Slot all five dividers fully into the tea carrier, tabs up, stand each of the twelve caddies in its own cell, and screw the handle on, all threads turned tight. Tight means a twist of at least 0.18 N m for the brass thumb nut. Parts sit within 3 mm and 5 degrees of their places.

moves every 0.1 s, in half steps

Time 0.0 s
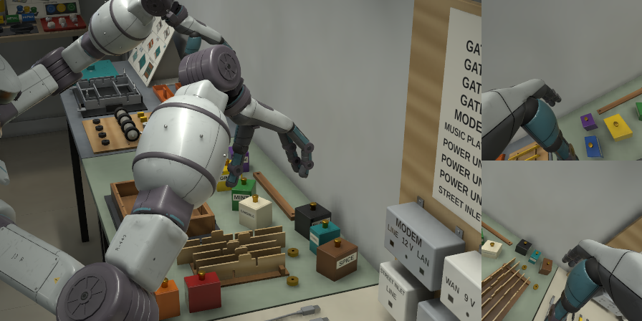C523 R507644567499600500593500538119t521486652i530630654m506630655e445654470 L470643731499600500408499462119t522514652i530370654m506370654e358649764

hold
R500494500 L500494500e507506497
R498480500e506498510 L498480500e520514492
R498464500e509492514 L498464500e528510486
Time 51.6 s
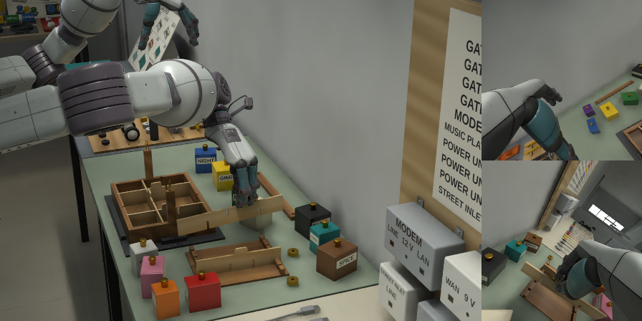C523 R494680617504600491543490410000t522548653i533569654m509568655e432597548 L444619731499600500405499468119t522514652i534371654m509370654e348645761

R461476609500434498500e492470525
R452484606502430498500e495482509
R443492599504428499500e499498494
R433498593504428499500e500502488
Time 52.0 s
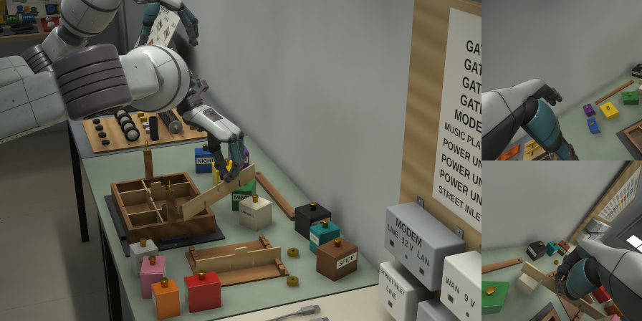C523 R484676641509599494582490443000t522548653i533569654m509568655e430593552 L444619731499600500405499468119t522514652i534371654m509370654e348645761

R424502586504430501500e498498486
R415506578504430501500e497496481
R406510571504428501500e498500475
R402516560506432501500e500508474
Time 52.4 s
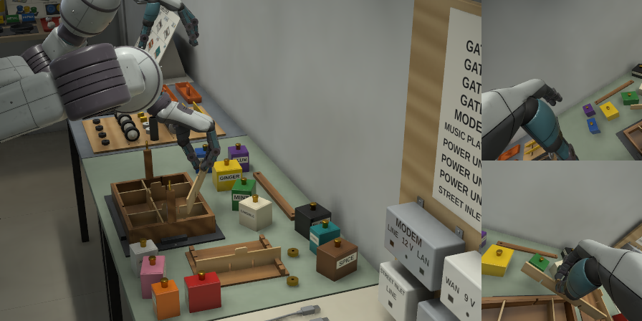C523 R466677658510599500599490492000t522548653i533569654m509568655e430592549 L444620731499600500405499468119t522514652i534371654m509370654e348645761

R402522548506438503500e502512476
R416526534504450503500e503514480
R445526518504468503500e504518486
R473522508504484503500e504516488
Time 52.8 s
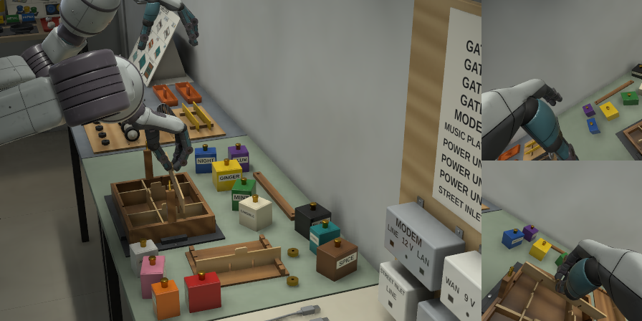C523 R449682666509599505595490528000t522548653i533569654m509568655e430594547 L444619731499600500405499468119t522514652i534371654m509370654e348645761

R490512502
hold
hold
hold
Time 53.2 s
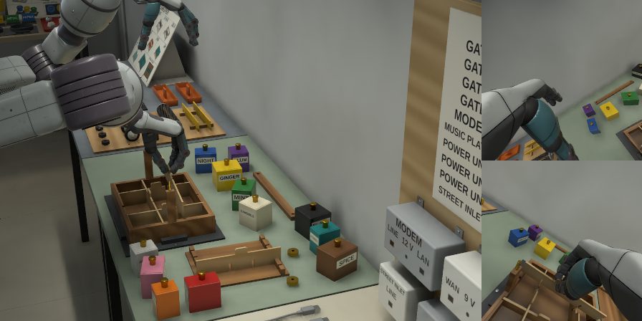C523 R447684667508599507595491530000t522548653i533569654m509568655e431595546 L444619731499600500405499468119t522514652i534371654m509370654e348645761

R500504500498498500500
R500506500496498499500
R498508500496498499500
R498508500496496499500
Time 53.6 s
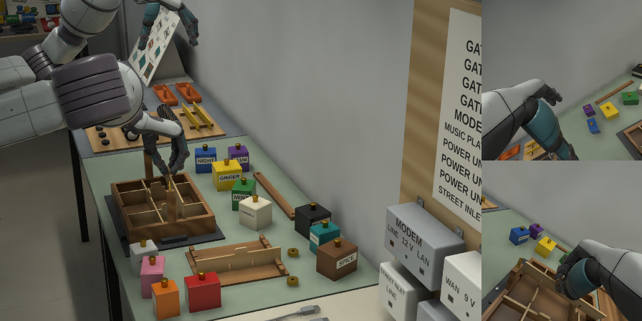C523 R447685667508600505594491532000t522548653i533569654m509568655e431595547 L444619731499600500405499468119t522514652i534371654m509370654e348645761

R498510498
R500510498
R503510496
R503510496
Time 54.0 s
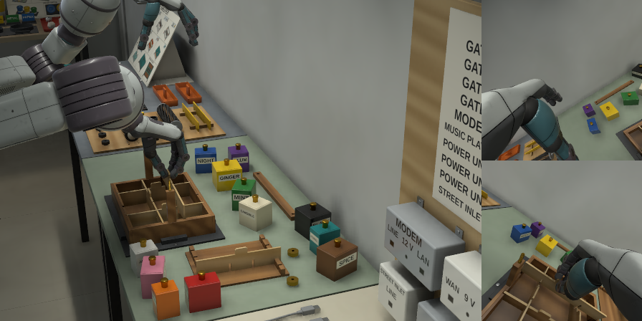C523 R447687666508600504594491533000t522548653i533569654m509568655e431596547 L444619731499600500405499468119t522514652i534371654m509370654e348645761

R501510496
R500508498498500498500
R500510500
R497514504496500499500
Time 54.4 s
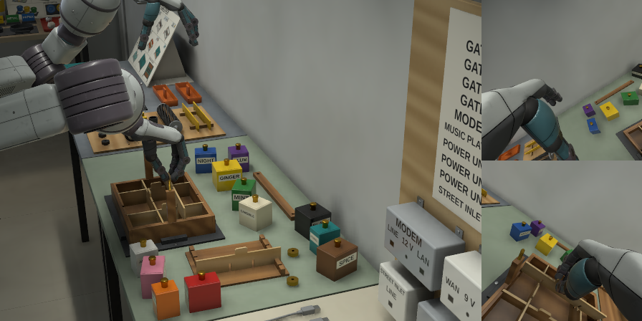C523 R447689666509600503594490533000t522548653i533569654m509568655e432597547 L444619731499600500405499468119t522514652i534371654m509370654e348645761

hold
hold
hold
R500500498
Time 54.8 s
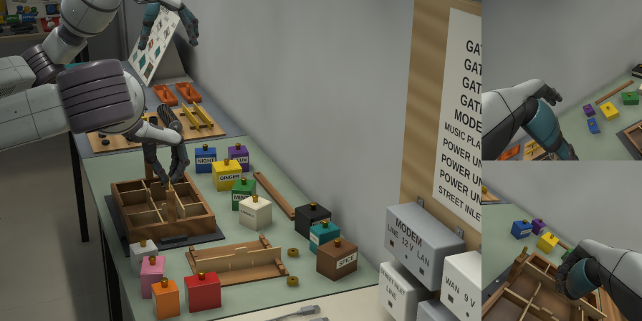C523 R447690666509600501594491533000t522548653i533569654m509568655e432598548 L444619731499600500405499468119t522514652i534371654m509370654e348645761

hold
hold
hold
R500512502496500497500e500494514
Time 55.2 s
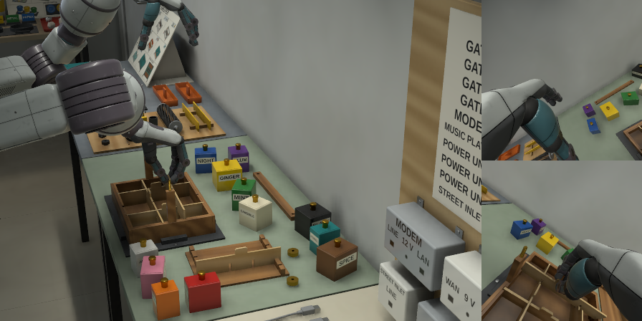C523 R447691666509600501594491533000t522548653i533569654m509568655e432598548 L444619731499600500405499468119t522514652i534371654m509370654e348645761

R499522504494500497500
R499526504
R500526502
R500524498
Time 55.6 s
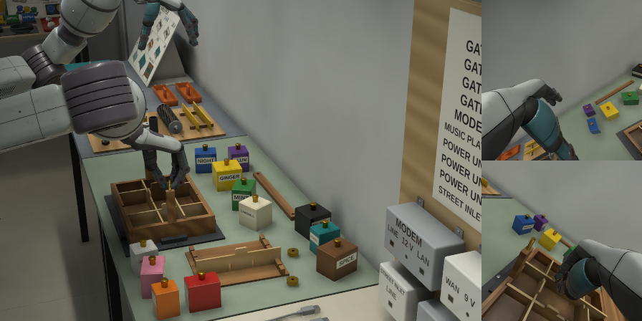C523 R447696667510599499594491534000t522548653i533569654m509568655e433599552 L444619731499600500405499468119t522514652i534371654m509370654e348645761

R500518498
R500510500
hold
hold
hold
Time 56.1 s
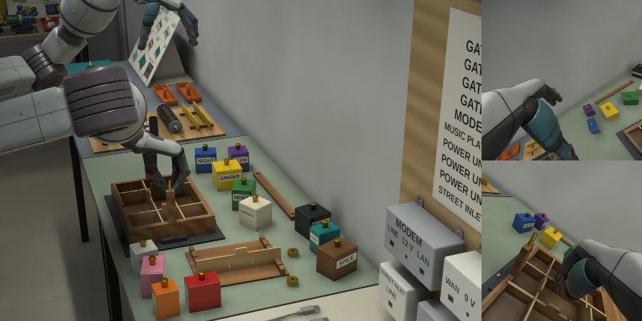C523 R447698666510599499594491534000t522548653i533569654m509568655e433601552 L444619731499600500405499468119t522514652i534371654m509370654e348645761

Rt500507498i500497499m499496498
R500502500t500502500i500499500m500499500
Rt500499500i500501500m500501500
hold
Rt500499500i500501500m500501500
Ri500501500m500501500
Rt500497500i500503500m500503500
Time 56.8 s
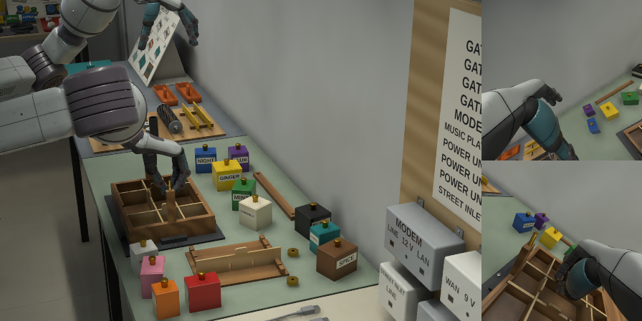C523 R447698666510599499594491534003t521546654i534570654m509570655e433601552 L444619731499600500405499468119t522514652i534371654m509370654e348645761

Ri500503500m500503500
Rm500503500
Rt500498500
hold
hold
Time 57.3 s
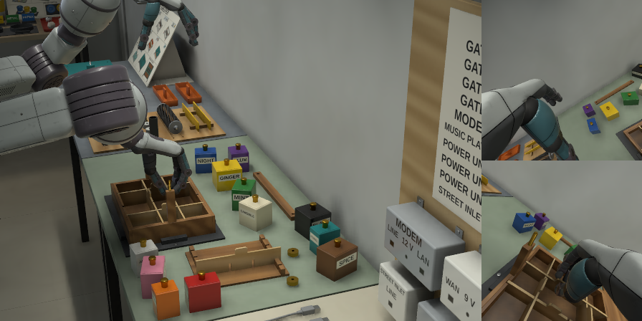C523 R447698666510599499594491534010t521543654i534573654m509573655e433601552 L444619731499600500405499468119t522514652i534371654m509370654e348645761

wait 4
R500498500
R500482500e496486499
R500464498e491470493
R506444489500494500500
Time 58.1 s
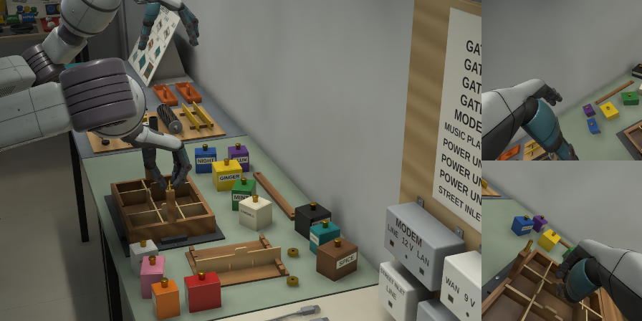C523 R447693666510599499594491534010t521543654i534573654m509573655e432598551 L444620731499600500405499468119t522514652i534371654m509370654e348645761

R514436476500486500500
R532440448500470502500e477480397
R548456420502456502500e467494358
R557472403504448503500e459512344
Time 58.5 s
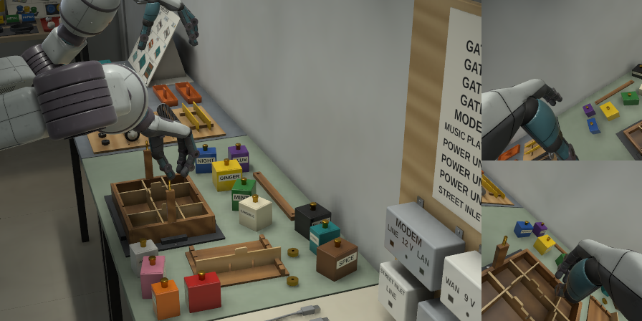C523 R453682656510600501585491552010t521543654i534573654m509573655e427594531 L444620732500600500405500468119t522514652i534371654m509370654e348645761

R557486401502446502500e455520356
R553494415502452500500e456510388
R545502428502458502500e461500419
R542502434502462502500
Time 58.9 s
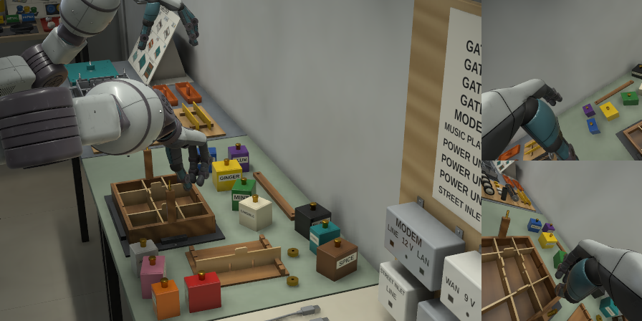C523 R465681636508600505558491581010t521543654i534573654m509573655e418596507 L444619731500600500405500468119t522514652i534371654m509370654e348645761

R542504436502464502500e479544438
R542508437502466502500e487570441
R542510437502466502500e491584450
R542512436502464502500e492592456
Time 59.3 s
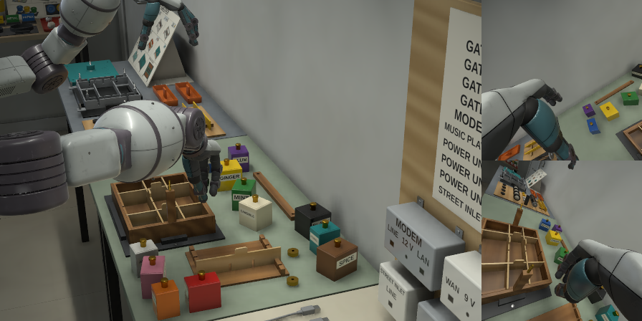C523 R474682622505600508534491593010t521543654i534573654m509573655e415608494 L444619731499600500405500468119t522514652i534371654m509370654e348645761

R543514432502460502500e495592467
R547516426500458502500e499574480
R553520419500454502500e505558497
R555524415500450502500e509544507
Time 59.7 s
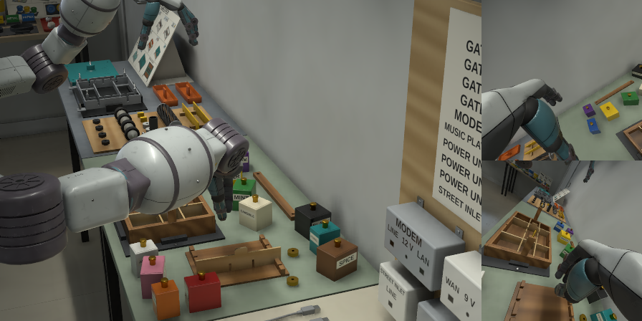C523 R484685605502599510502490599010t521543654i534573654m509573655e414624489 L444619731500600500405500468119t522514652i534371654m509370654e348645761

R553532417499452504500e517536521
R547532426499458504500e520526527
R534532450498470502500
R518526472496482501500
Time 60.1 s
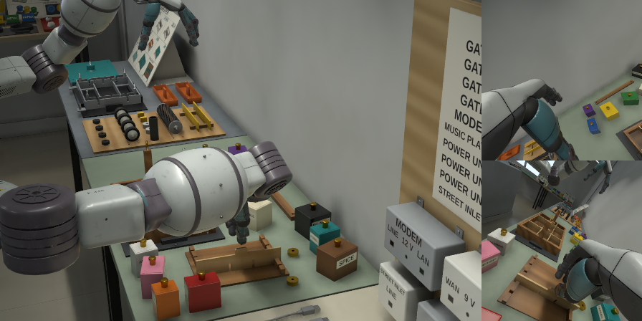C523 R492691592498599511477488597010t521543654i534573654m509573655e417631493 L444620731499600500405499468119t522514652i534371654m509370654e348646761

R505514491
R500504498498498500500
hold
hold
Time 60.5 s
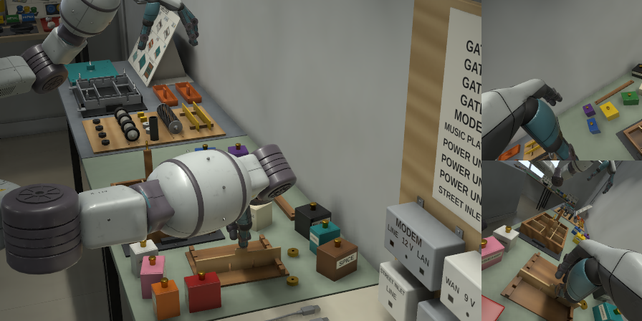C523 R493693591497599510473489596010t521543654i534573654m509573655e418632494 L444619731499600500405499468119t522514652i534371654m509370654e348645761

R502510500
R500518502
R499524504
R500524502498500500500
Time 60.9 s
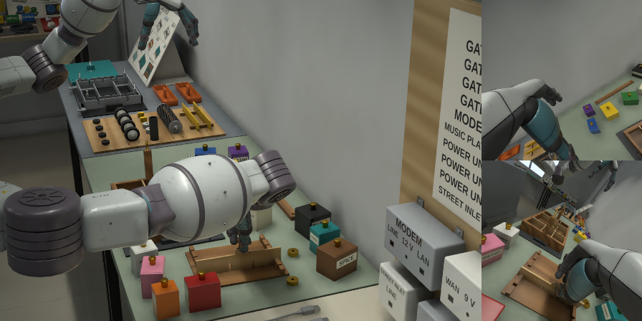C523 R493697591497599510473490596010t521543654i534573654m509573655e418633495 L444619731499600500405499468119t522514652i534371654m509370654e348645761

R500524502
R500518502
R500510502
hold
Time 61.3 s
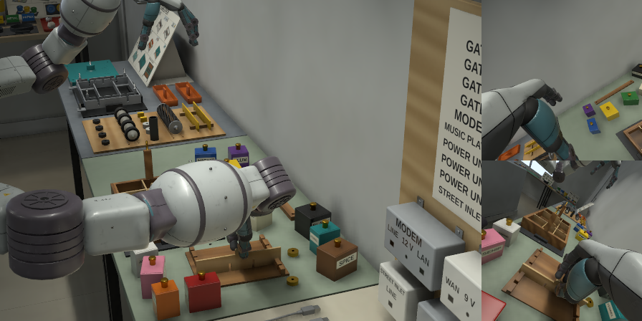C523 R493700592497600509474491596010t521543654i534573654m509573655e419635495 L444619731499600500405499468119t522514652i534371654m509370654e348645761

hold
hold
Rt500505500i500497500m500496500 L506518499500488500500t500497501i500506501m500503500e487496508
Rt500506500i500495500m500494500 L514542498500476500500t500494501i500510501m500507500e480488513
Rt500506500 L525570496500460500500t500490501i500512500m500510500e475484517
